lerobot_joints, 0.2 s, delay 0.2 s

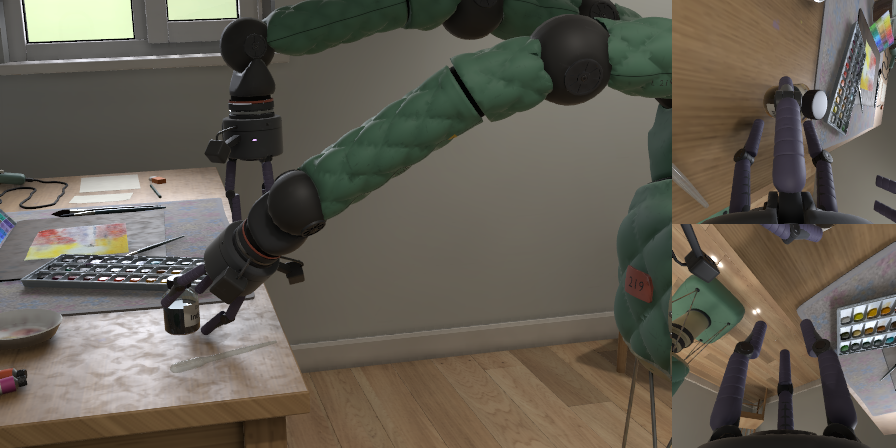R joints -5 65 3 38 -20 77 105, 731 -139 132, 0 0 -100, 100 -9 0, 46. L joints -5 75 4 48 39 22 11, 834 -48 40, 54 -54 -65, 46 -46 76, 62. Torso joints 142. Camera 857 1098 420, -18 -95 -24, -98 20 -3
{"right_j1.pos": -5.4, "right_j2.pos": 64.6, "right_j3.pos": 3.4, "right_j4.pos": 37.6, "right_j5.pos": -20.3, "right_j6.pos": 77.1, "right_j7.pos": 105.3, "right_grip.pos": 45, "left_j1.pos": -4.9, "left_j2.pos": 74.8, "left_j3.pos": 3.6, "left_j4.pos": 48.4, "left_j5.pos": 38.9, "left_j6.pos": 22.4, "left_j7.pos": 11.3, "left_grip.pos": 61, "t1.pos": 141.6}

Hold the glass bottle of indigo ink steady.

{"right_j1.pos": -5.4, "right_j2.pos": 64.6, "right_j3.pos": 3.4, "right_j4.pos": 37.6, "right_j5.pos": -20.3, "right_j6.pos": 77.1, "right_j7.pos": 105.3, "right_grip.pos": 45, "left_j1.pos": -4.9, "left_j2.pos": 74.7, "left_j3.pos": 4.2, "left_j4.pos": 48.2, "left_j5.pos": 40.5, "left_j6.pos": 21.8, "left_j7.pos": 9.5, "left_grip.pos": 15, "t1.pos": 141.5}
